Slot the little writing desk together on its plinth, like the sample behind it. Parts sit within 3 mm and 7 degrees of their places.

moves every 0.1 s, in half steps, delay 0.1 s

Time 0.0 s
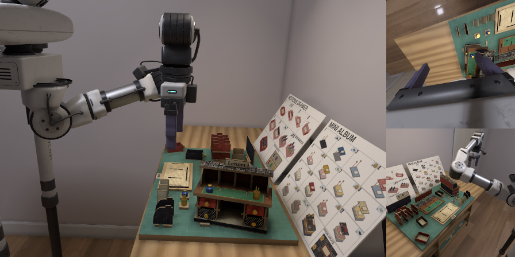C517 R488556411500600500507500600110e476535492

hold
B500502501
B500506503
B499511506
B499517509
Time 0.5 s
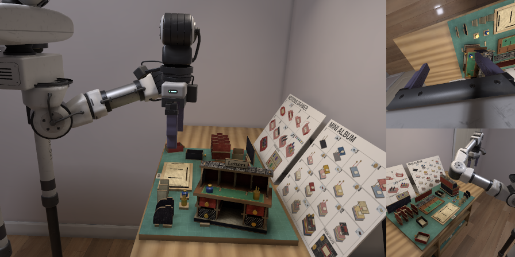C517 R488556413500600500506500600110e476535493

B499523512
B498529514
B498533517
B498536519
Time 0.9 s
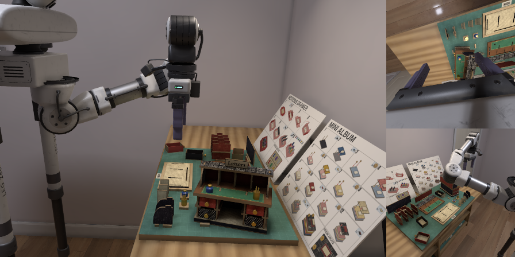C517 R490556429500600500503500600110e475535507

B498539520
B497541521
B497542522
B497543523
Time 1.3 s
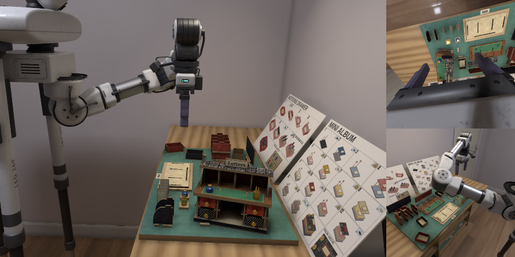C517 R492556455500600500497500600110e472535531

B497543522
B497542521
B497540521
B498537520
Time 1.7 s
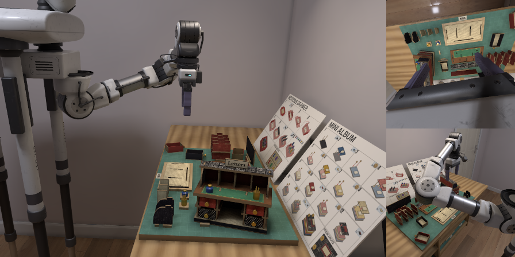C517 R492556484500600500490500600110e467536558

B498533517
B498529515
B498525513
B499520510
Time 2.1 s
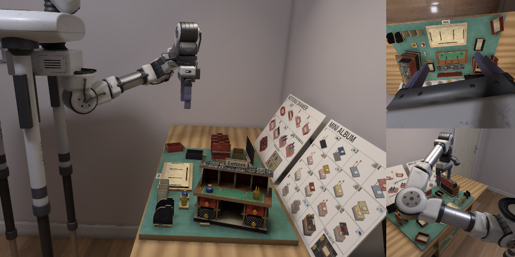C517 R491556505500600500485500599110e462536580

B500514507
B500507504
hold
hold
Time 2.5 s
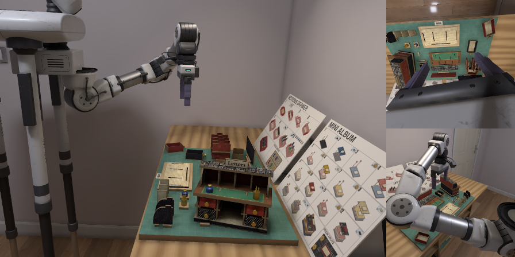C517 R490556513500600500483500599110e459536589

hold
hold
R507496503500496500500e494486502
R514492507500492500491e489476502
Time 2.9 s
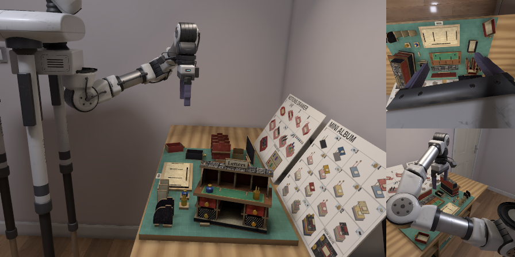C517 R490556513500600500483500599110e459535589

R530502513500482500500e479464509
R548518521500472500482e481472510
R558530526500466500500e490490507
R565536529500464500486
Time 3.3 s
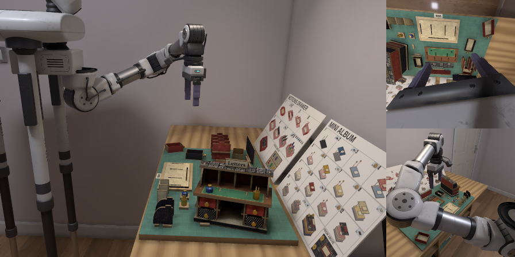C517 R498558516499600500468500595092e456530590

R565540529500464500500
R565542529499462498491
R565542529501462497500
R565542529502462499491
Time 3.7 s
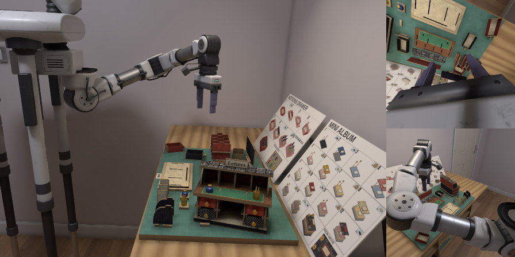C517 R511566523499600500443500582075e457532590

R565542529500464500500
R565542529499464498492
R565542529499462498500
R565542529500462500491
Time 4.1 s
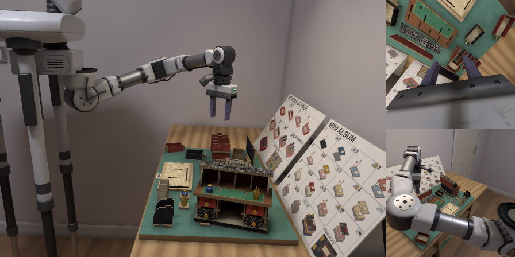C517 R525575529499600500423500564058e459536589

R565542529502464499500
R565540529502464499491
R564540528499462498500
R565542529499462498492
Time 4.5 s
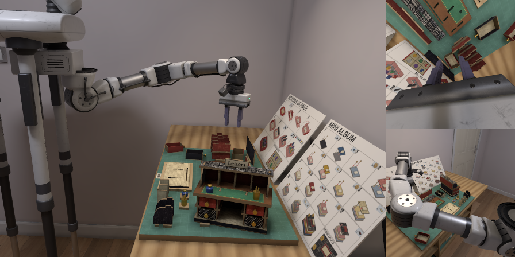C517 R539584536499600500409499541040e463540584

R565544529502464499500
R564542528502464499492
R561544527502466499500
R554542524499470498500
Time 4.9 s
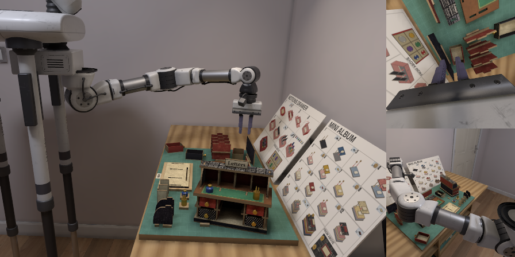C517 R552593542499600500401499515024e469544577

R539536515499478498500
R520526508501488497500
R507514503502496499500
hold
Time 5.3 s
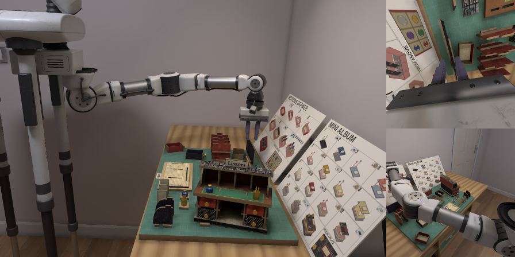C517 R559600545500600500400500501024e472549570

hold
R502500499
hold
hold
R499506506
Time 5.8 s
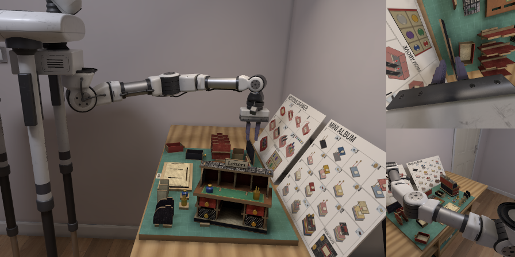C517 R559601545500600500400500501024e473549569

R499514510498498501500
R501528509
R502540503
R500536500
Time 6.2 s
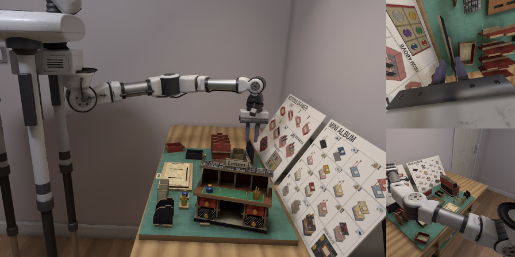C517 R559604546499600499400499500024e472551570

R500524500
R500512500
hold
hold
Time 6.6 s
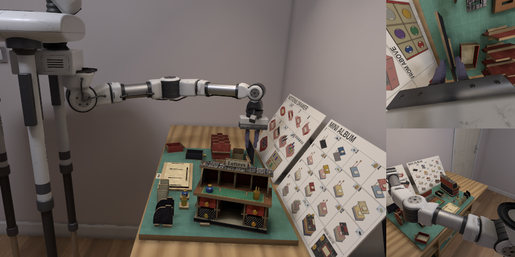C517 R559609546499600499400499500024e473553571

R500498500500500500477
hold
hold
hold
hold
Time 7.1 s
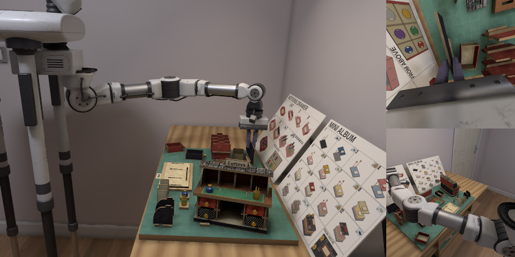C517 R559609546499600499400499500005e473553571

hold
R500498500
R500488500
R500470500
R497442499
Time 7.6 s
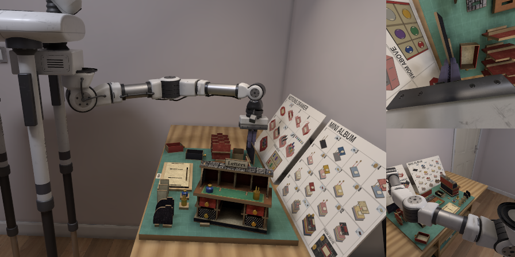C517 R559608546499600499400499500003e473553571

R491418494
R475408483
R455414468
R433436453499500503500
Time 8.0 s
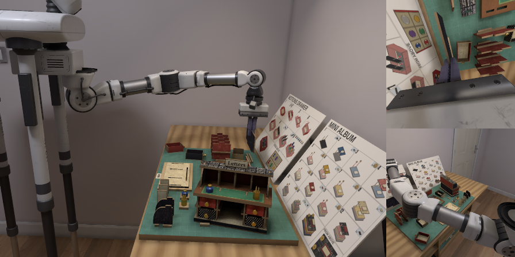C517 R557593545500600499400500500003e471545571

R418464441499500506500
R412488436500500507500
R408502434
R407506432499500506500
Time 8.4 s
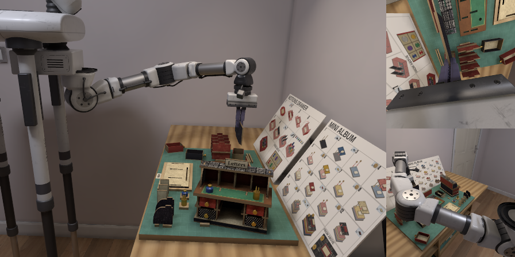C517 R541584533497600500400497500003e466539579

R405506433499500506500
R405506433500500507500
R407506432499500506500
R409508431499500506500
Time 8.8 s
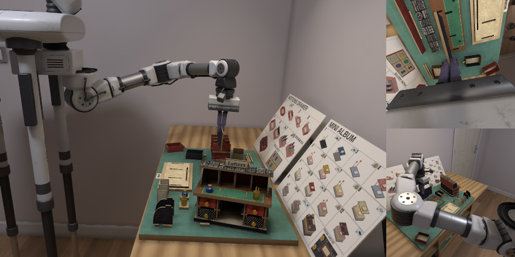C517 R522585519494600500400494500003e463538584

R410514432499500506500
R412530436499500506500
R422548444499500506500
R446566459
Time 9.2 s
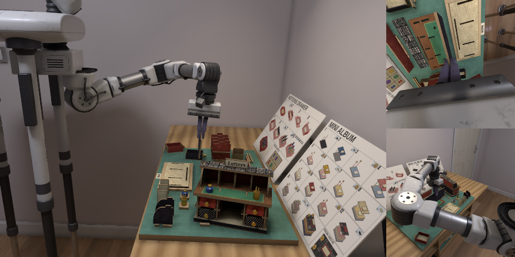C517 R503588505491600500400491500003e464538583

R470574477
R487562492
R496540498
R500518500
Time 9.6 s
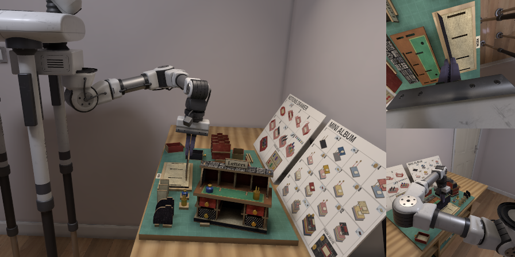C517 R495602499490599500401490500003e466544582

hold
hold
R502504499
R503508498
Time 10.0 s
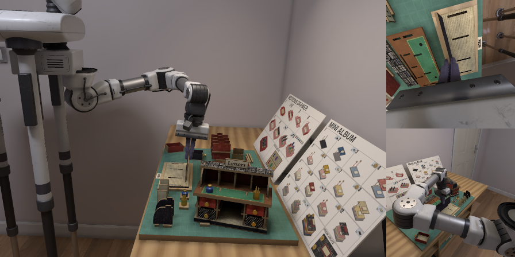C517 R495605499490599499401490500003e466545582

R505508497
hold
R504504499
hold
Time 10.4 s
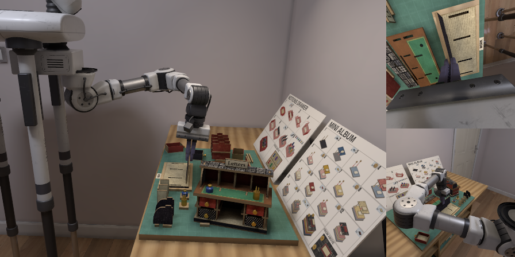C517 R496606499489599499401489500003e466546582

R498504501500500493500
R493504500500500486500
R491508501500500486500
R493508500500500488500
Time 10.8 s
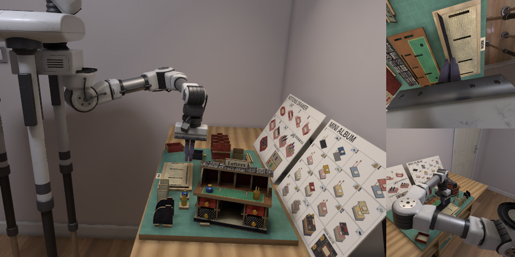C517 R495606499496600500400496500003e466545583

R496512501
R497514499
hold
R500506500
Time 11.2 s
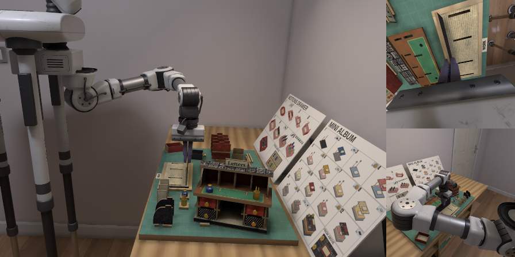C517 R494608499500600500400500500003e465545584

hold
hold
R500506500500500500512
hold
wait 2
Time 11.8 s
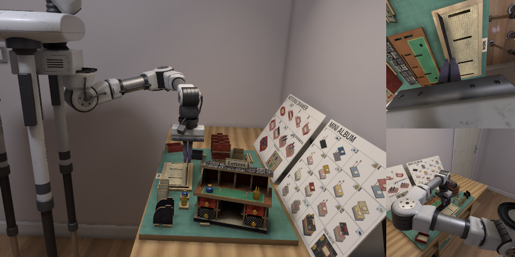C517 R494608499500600500400500500003e465545584

hold
hold
R499492498
R500482500
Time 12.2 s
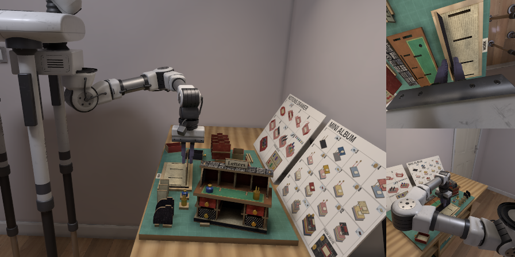C517 R494608499500600500400500500015e465545584

R503464505500496500500
R509444511500488500500
R517446518500478500500
R522470526500470500500e491490511
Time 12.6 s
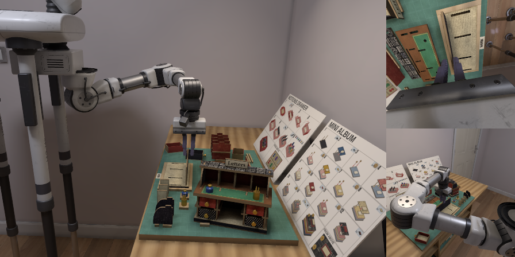C517 R495599500500600499400500495015e464541585

R527490530500464500503
R528500532500464500500
R529500533500464500500
R528500532500464500500
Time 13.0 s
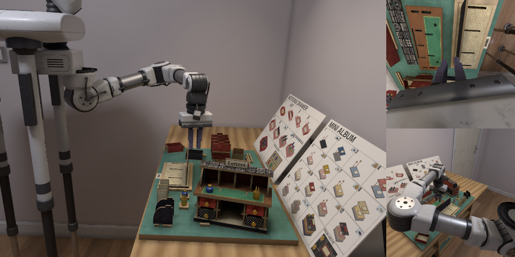C517 R501597507500600499405500470018e462540587

R528500532500462500500
R528500532500462500500
R528500532500464500500
R527500530500464500500
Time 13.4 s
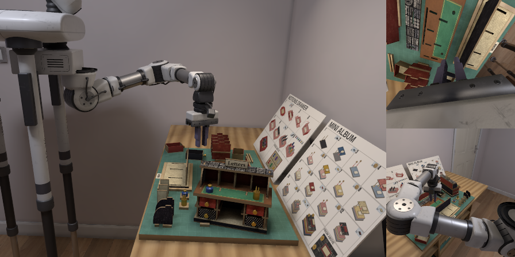C517 R507597513500600499417499445018e459539590

R528500532500464500500
R526500533500462500500
R526500533500462500503
R528500532500464500500
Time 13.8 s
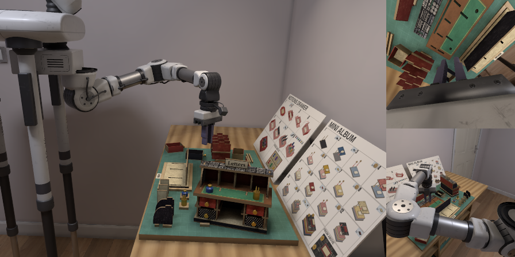C517 R513597520500600499435499424018e458538592

R528500532501464502500
R528500532501464502500
R528498532502464499500
R528498532502464499500
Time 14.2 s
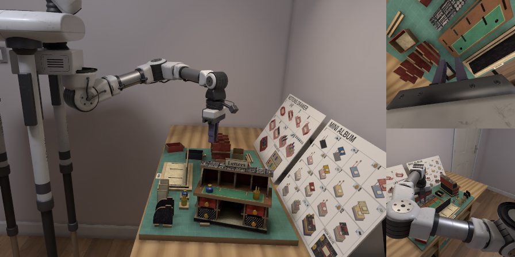C517 R519597527499600499457499410021e457537593

R528500532500464500500
R528502532500462500500
R527502530500464500500
R523502528500468500500
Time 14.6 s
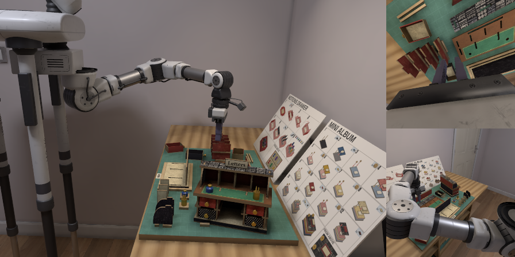C517 R524597534499600500483499401021e457537593

R519508521500474500500
R512516514502484499500
R506516506
R501508502500498500500
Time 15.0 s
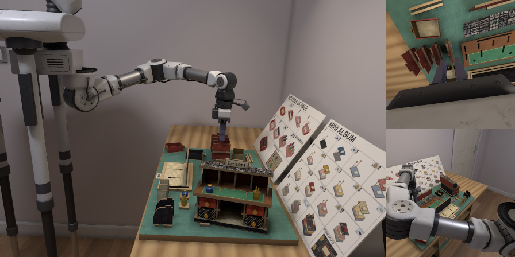C517 R528599538499600500499500400021e457537593

R500502500
hold
hold
R500508500
R500516500
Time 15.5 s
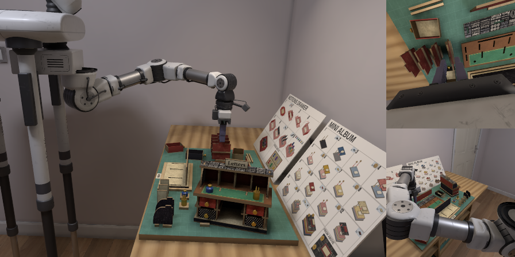C517 R528600538499600500500500400021e457538593

R500530500499500498500
R500538500
R500534500
R499522498
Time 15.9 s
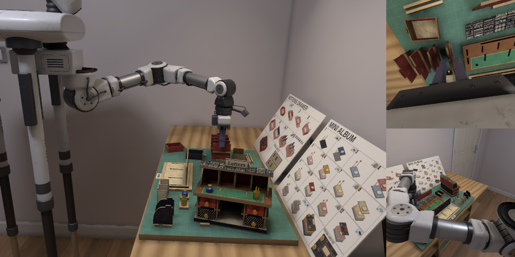C517 R528606538500600499500499400021e457540594

R500510500
R500504500502500499500
hold
R500500500500500500479
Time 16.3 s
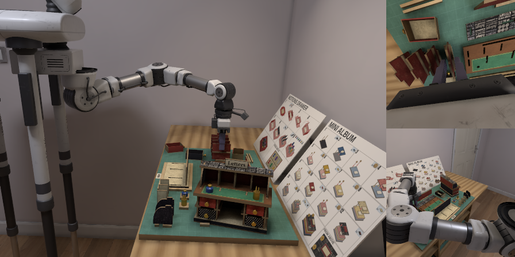C517 R528608538500600500500500400021e457542594

hold
hold
hold
hold
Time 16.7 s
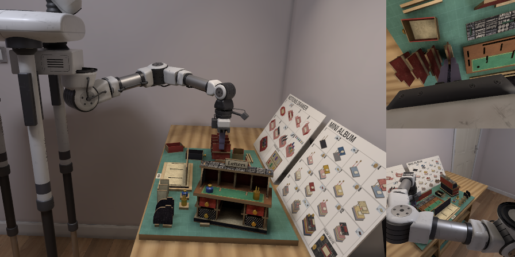C517 R528608538500600500500500400004e457542594

hold
R500498500
R500488500
R496474498
R484458494502500499500
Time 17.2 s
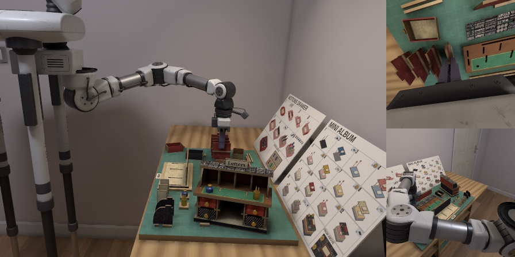C517 R528607538500600500500500400003e457541594

R465446487
R442444478504500499500
R422452470506500501500
R413456466507500503500
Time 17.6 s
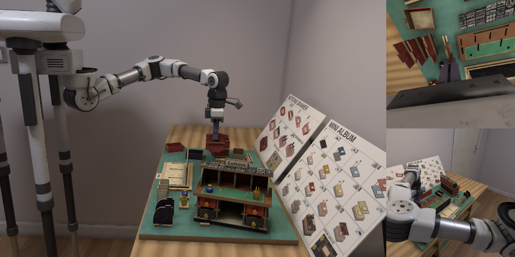C517 R519596534501600502500502400003e454535595

R413456466507500503500e482484512
R413456466506500501500e487498513
R413458466506500501500e487488506
R413458466506500501500
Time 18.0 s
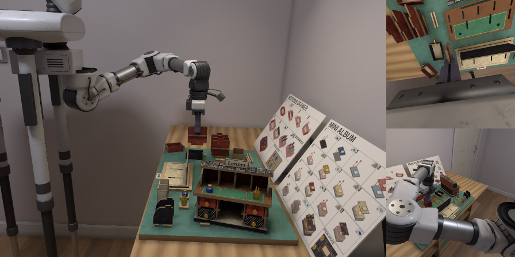C517 R500587527501600506500506400003e449530598

R417464469506500501500
R436492475504500502500e502500499
R458526484e517536503
R482546490e519544504
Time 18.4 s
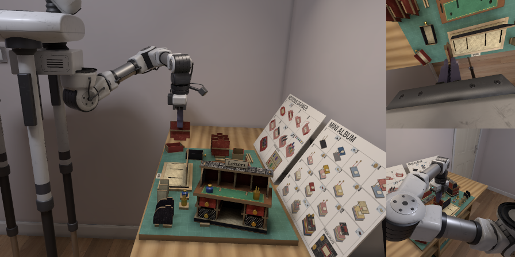C517 R485583521501600510499510400003e447525597

R495550496e514532503
R500550500
R500552500
R500552500
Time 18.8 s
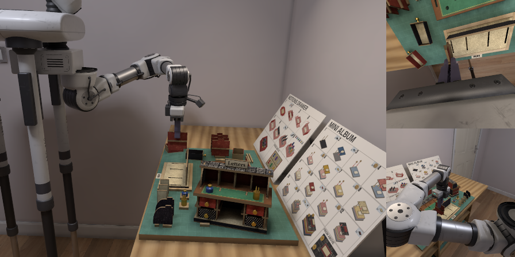C517 R484593520500600510499510400003e450532598

R500548500
R500540500
R500530500
R500516500
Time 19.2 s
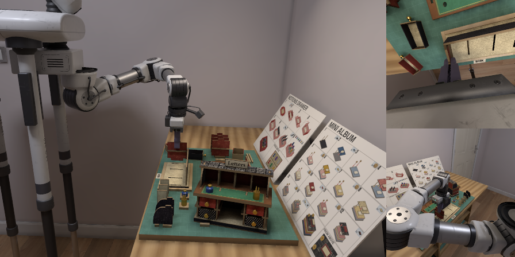C517 R484603520500600510499510400003e452537599

hold
hold
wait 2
R502504499502500499500
R505508497
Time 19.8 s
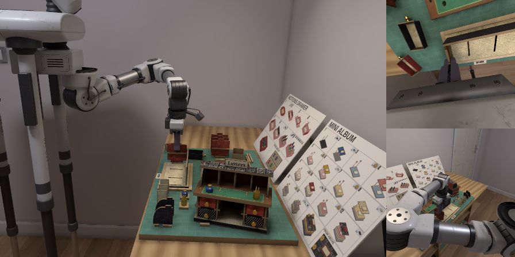C517 R484604520500600510499510400003e452538599

hold
R502504496
R499502496
hold
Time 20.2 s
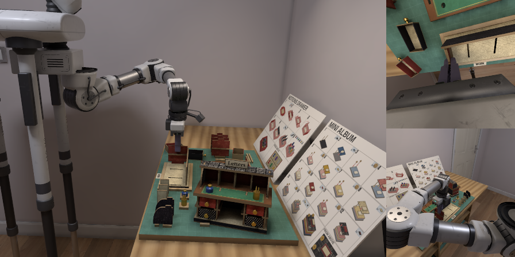C517 R484605520500599511500511401003e453538598

R499504503491500501500
R500504507484500501500
R499506510484500501500
R500508507488500500500
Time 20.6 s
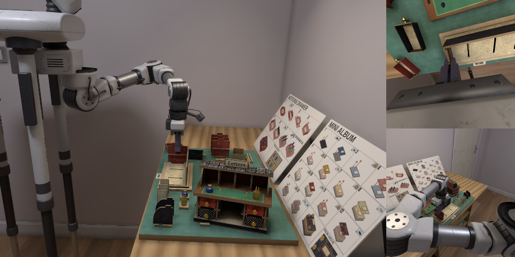C517 R484606521500600504500504400003e451540600

R501510504
R499512503
hold
hold
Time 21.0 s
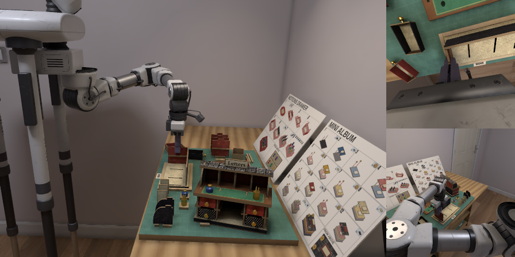C517 R484608521500600500499500400003e448543604

R500502500500500500500
hold
hold
R500502500500500500512
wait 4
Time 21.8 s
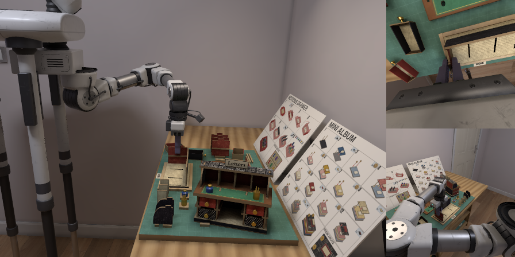C517 R484608521500600500499500400015e448543604

hold
R500494500
R500484500
R504466502
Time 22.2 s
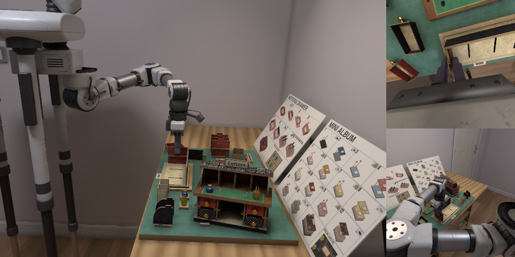C517 R484607521500600500499500400015e448543604

R507446503
R523440513
R549450530
R570472545500500500503e497502502
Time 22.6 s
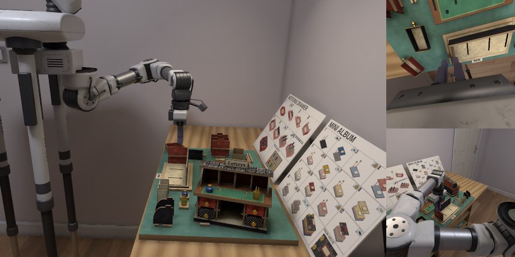C517 R488596523500600500499500400015e447538604

R582492549e504514499
R585504549500500500504
R585508549
R583508550
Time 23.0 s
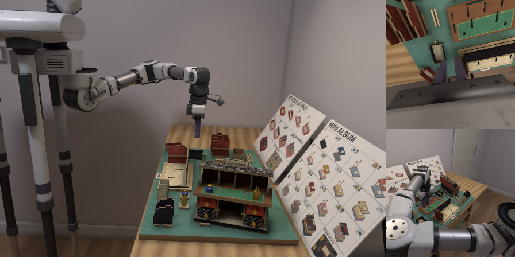C517 R505594534500600499499499400019e447540604

R585508552
R580510548
R572514544
R554516531501500497503
